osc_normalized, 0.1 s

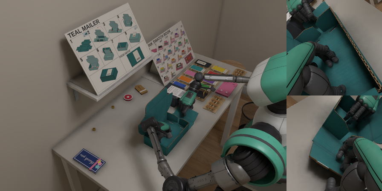R 483 -199 7, -1 15 -99, -1 99 15, 27, tips 16 18 106, 16 76 108, 6 44 75, -10 40 66, -21 39 60. L 483 52 17, 0 -1 -100, 0 100 -1, 49, tips 15 -15 124, 24 -80 126, 6 -78 125, -10 -40 66, -21 -39 60. Base. Camera -13 855 1112, 47 -60 -64, -80 -60 -1

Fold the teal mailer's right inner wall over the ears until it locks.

[0.002, 0.056, 0.047, 0.000, 0.000, 0.000, 0.42, 0.000, 0.000, 0.000, 0.000, 0.000, 0.000, 0.000, 0.000, 0.000, 0.000, 0.000, 0.000, 0.000, 0.000, 0.000, 0.000, 0.000, 0.000, 0.000, 0.000, 0.000, 0.29, 0.000, 0.000, 0.000, 0.000, 0.008, -0.001, 0.000, 0.000, 0.000, 0.000, 0.000, 0.000, 0.000, 0.000, 0.000, 0.000, 0.000, 0.000]
